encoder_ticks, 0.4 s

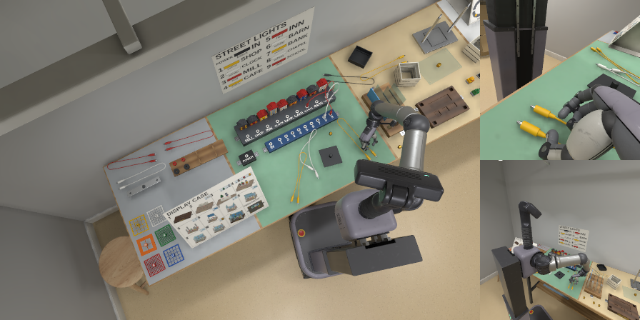R joints 96 30 22 69 -15 -79 -106, 364 -227 31, -55 -23 -80, -38 92 0, 10, tips 15 23 90, 14 56 92, 5 36 62, -8 34 56. Torso joints 821. Base. Camera -34 352 1687, 28 3 -96, -21 -97 -9
3135,2390,2299,2829,1878,1146,842,10,15,23,90,14,56,92,5,36,62,-8,34,56,821,0,0,2048

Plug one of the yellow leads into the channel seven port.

3120,2412,2289,2858,1862,1186,816,11,14,23,91,15,56,92,5,36,62,-8,34,55,821,0,0,2048
